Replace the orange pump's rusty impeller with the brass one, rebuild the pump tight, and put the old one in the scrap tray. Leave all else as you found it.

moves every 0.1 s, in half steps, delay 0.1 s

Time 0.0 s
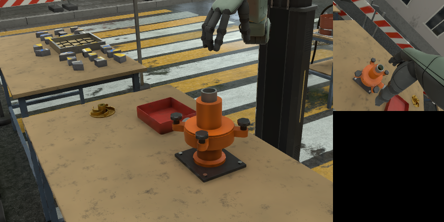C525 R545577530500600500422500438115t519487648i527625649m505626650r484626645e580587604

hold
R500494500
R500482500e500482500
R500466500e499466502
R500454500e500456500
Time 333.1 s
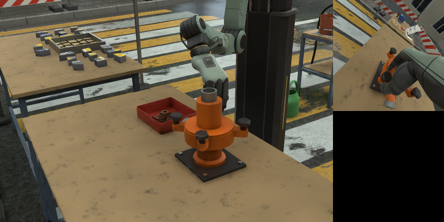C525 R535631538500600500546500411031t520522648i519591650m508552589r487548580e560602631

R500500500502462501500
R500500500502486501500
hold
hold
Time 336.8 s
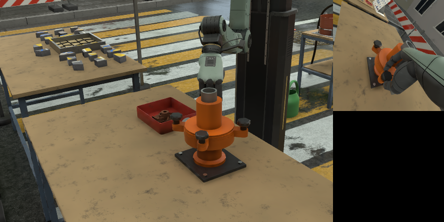C525 R534631539500600500472500404016t513531647i533578650m508555575r486552567e570605643

hold
hold
hold
hold
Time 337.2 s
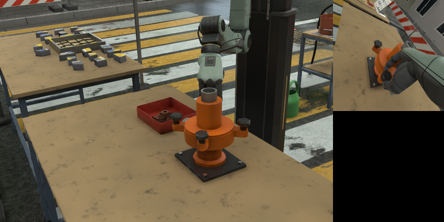C525 R534631539500600500481500402017t516530648i533578650m508555575r486552567e569605642

Rt513522494i493473489
R503502499t503505499i497495499
Rt501500500i502500500
R499502502t503500500i503501500
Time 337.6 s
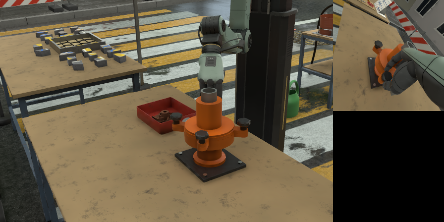C525 R535631538500600500481500402019t514529648i530579650m508555575r486552567e569605642

Rt502500500i502501500
Rt502500500i501501500
Rt503496500i497505500m500499504r500499504
R500500500t504493500i494509500m500499507r500499506
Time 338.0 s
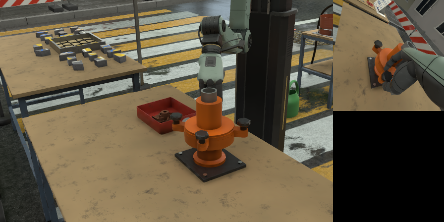C525 R534632539500600500480500402021t515528648i533581650m508555575r486552567e570605642

R500484500t504491501i492512500m500500507r501499506
R500462500t502491501i492511500m500500507r501499506
R499440506t500491501i493511500m500499506r500499506
R497426516t500493500i495509500m500499505r500498505
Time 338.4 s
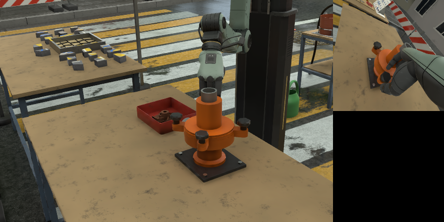C525 R535628539500600500480500402035t519519649i525593650m508554583r487550574e569605641

R493422537t500495500i497504500m500499504r500499503
R487424558r500499502
R483434570r500500501
R484448573
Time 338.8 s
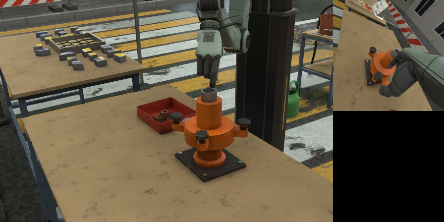C525 R532609548500600499480499402046t519511649i520601650m508552589r486548579e567605639

R488462561
R491472545
R495486524
R498496508
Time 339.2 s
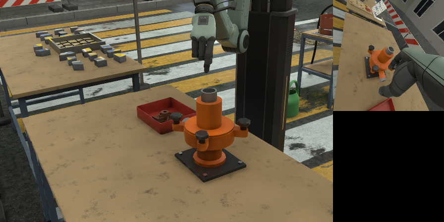C525 R530601560500600499480499402046t519511649i520600650m508552589r486548580e566605641

hold
hold
hold
hold
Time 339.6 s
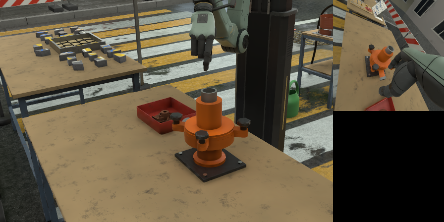C525 R530601560500600500480500402046t519511649i520600650m508552589r486548580e566605641

hold
hold
hold
hold
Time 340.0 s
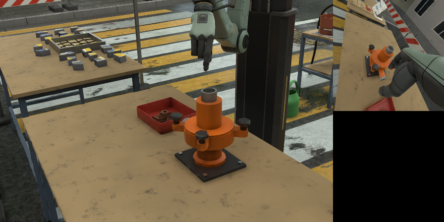C525 R530601560500600500480500402046t519511649i520600650m508552589r486548580e566605641

hold
hold
hold
hold
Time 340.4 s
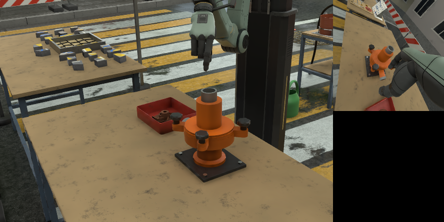C525 R530601560500600500480500402046t519511649i520600650m508552589r486548580e566605641

done
